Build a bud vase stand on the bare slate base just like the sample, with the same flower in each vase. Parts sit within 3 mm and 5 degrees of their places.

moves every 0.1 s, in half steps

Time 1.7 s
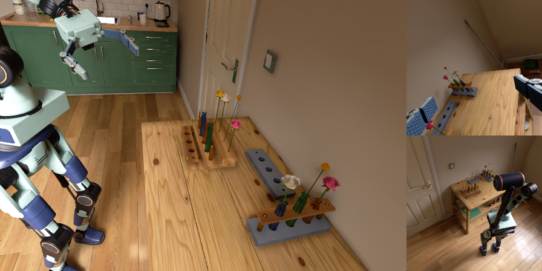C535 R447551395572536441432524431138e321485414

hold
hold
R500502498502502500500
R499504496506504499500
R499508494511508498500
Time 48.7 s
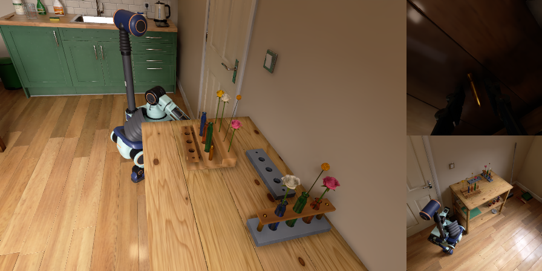C535 R533865552491595471596500470041e505718563

hold
R500500500500500500468
hold
hold
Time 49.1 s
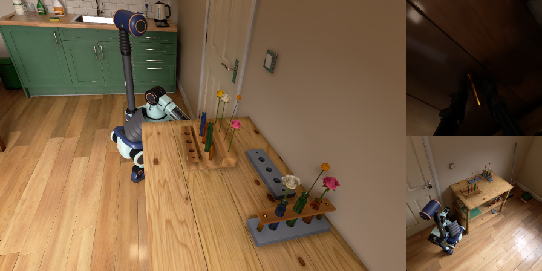C535 R533865552491595471596500470024e505718563

hold
hold
hold
hold
hold
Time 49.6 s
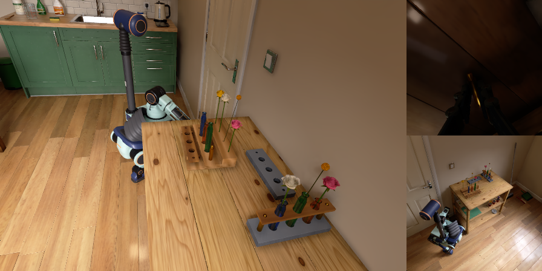C535 R533865552491595471596500470015e505718563

R500482500
R500464500
R500448498
R496436499
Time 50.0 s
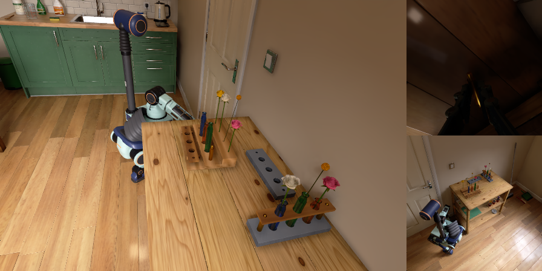C535 R533859552491595471596500471015e509710560

R494424501
R491416503
R486406502
R484398501e510398473
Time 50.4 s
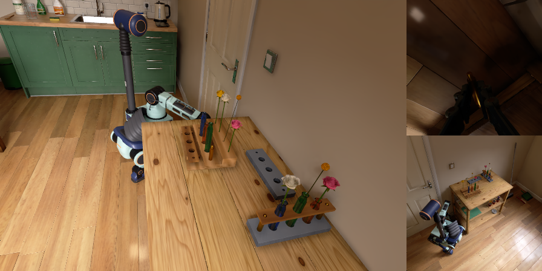C535 R531840552492595471596499471015e515690556

R484394501
R483392503
R485396504
R486396502
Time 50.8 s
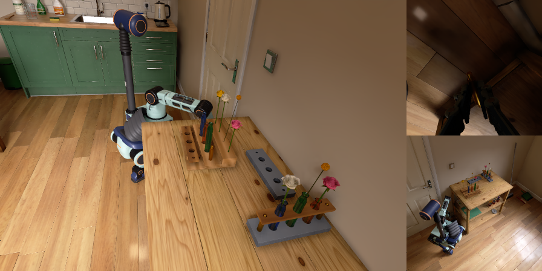C535 R528814553492595471596499471015e515666553

R488394500e481400491
R490394500e473404490
R491392503e469404493
R491396503e466408498
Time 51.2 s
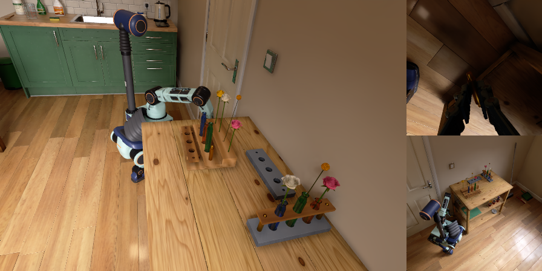C535 R525790553492595471596499471015e510644551

R492394501e459406501
R492394501e451410502
R494394501e446414505
R496394501e442416509
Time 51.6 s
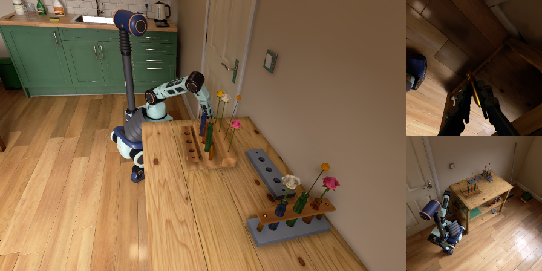C535 R523767553491595470596500471015e499623552

R494392501e437418512
R494392501e431422515
R494394501e428428519
R494394501e427434523
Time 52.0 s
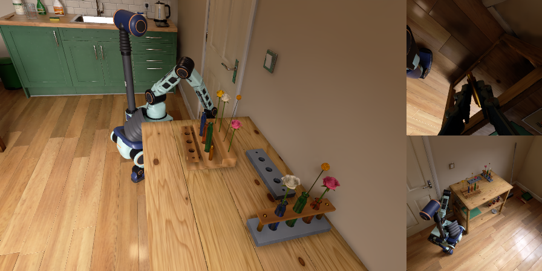C535 R522743553492595470596499471015e484606555

R496392501e426438529
R496396501e428444533
R495404503
R496416501
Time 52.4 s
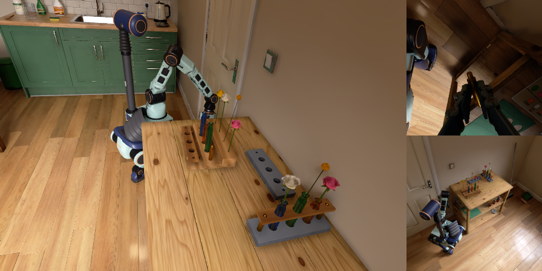C535 R520722553491595470596500471015e467593563

R498436500
R500460500
R500480500
hold
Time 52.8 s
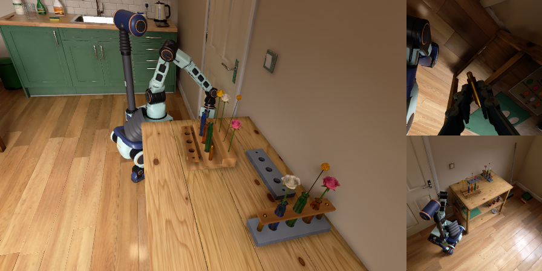C535 R520714553491595471596500471015e461589568

hold
hold
R502496500
R502490500e500492498
R500484500e501484496
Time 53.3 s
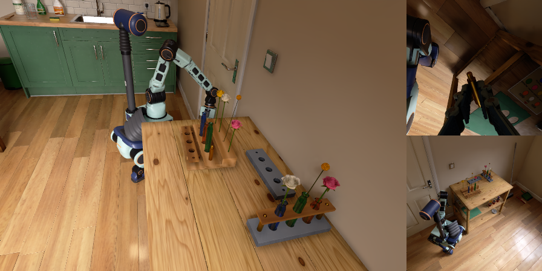C535 R520712553491595471596500471015e461588567

R500478500e500476498
R500472502e500470500
R500466500e500466500
R500460500e498460502
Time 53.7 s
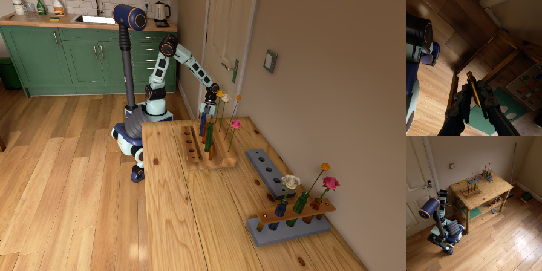C535 R520706553491595471596500471015e461582567

R500454500e495458503
R500448500e493456507
R500454500e497460504
R500458500e500460500
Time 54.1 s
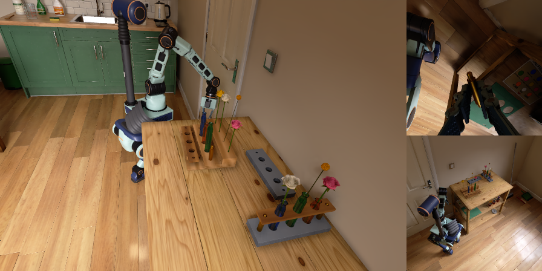C535 R520695554491595471596500471015e460572568

R500462500e502460498
R500460500e502460498
R500460500e500460500
R498460500e500460502
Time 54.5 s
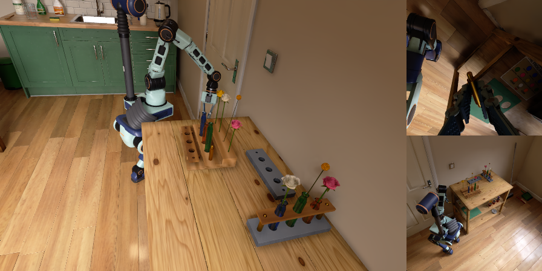C535 R520687554491595471596500471015e460563568

R500458500e500458502
R500456500e500458500
R500458500e500460498
R500462500e502460498
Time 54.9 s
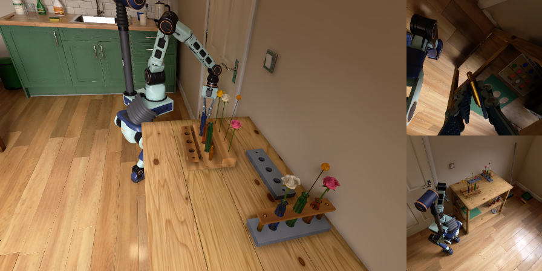C535 R520677554491595471596500471015e460554568

R500460500e500460500
R500458500e500458502
R500460500e500460500
R500460500e500460500
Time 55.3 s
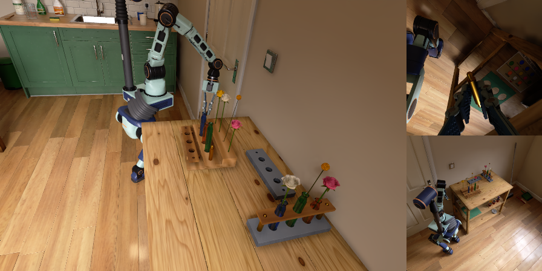C535 R520669554491595471596500471015e460545568

R500460500e500460500
R500460500e500460500
R500456500e500458502
R500458500e500458500
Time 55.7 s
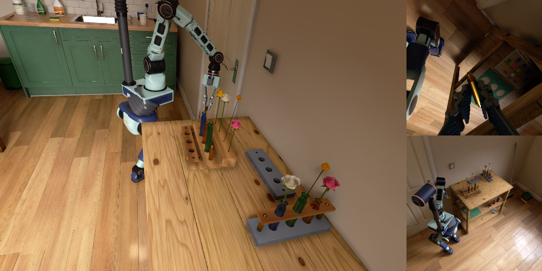C535 R520659554491595471596500471015e460536568

R500456500e500458500
R500458500e500458500
R500462500e502460498
R500460500e500460500
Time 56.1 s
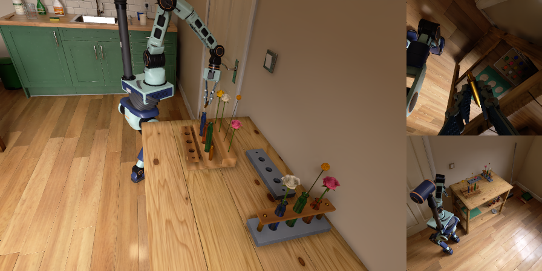C535 R520651554491595471596500471015e460527568

R500458500e500460500
R500458500e500458500
R500458500e500458500
R500458500e500460502
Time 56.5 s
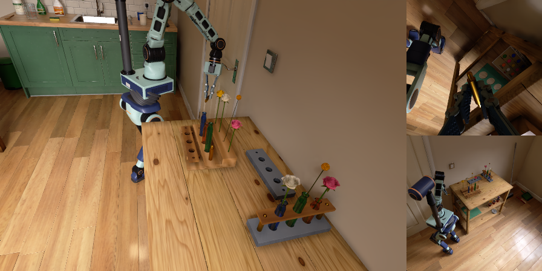C535 R520641554491595471596500471015e460518568

R500458500e500460502
R500460500e500460500
R500460500e500460498
R500460500e500458500
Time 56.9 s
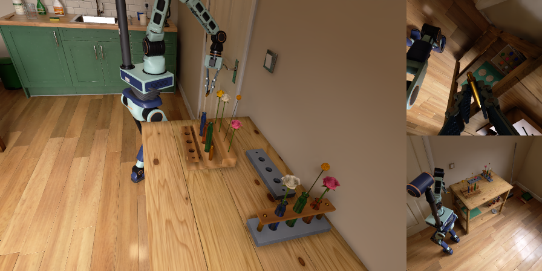C535 R520633554491595471596500471015e460509568

R500460500e500460500
R500462500e500462500
R500460500e500462500
R500458500e500460500
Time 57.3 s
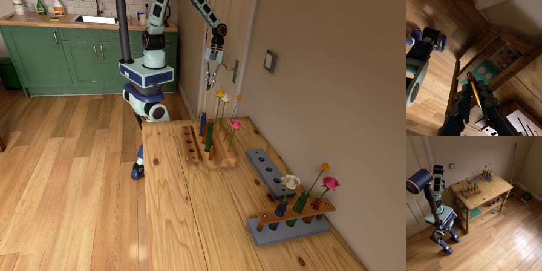C535 R520624554491595471596500471015e460501568

R500460500e500460500
R500464500e502462498
R500468500e505464497
R500474500e507466495
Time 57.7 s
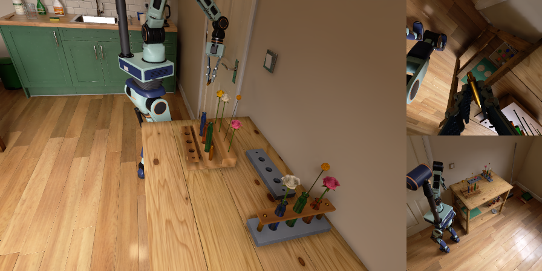C535 R520616553491595471596500471015e460492568

R500482500e505476497
R500488500e500488500
hold
hold
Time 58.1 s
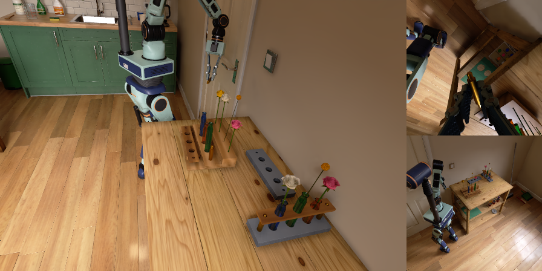C535 R520614553491595471596500471015e461489567

hold
hold
B498500499
B492500494
B483500487
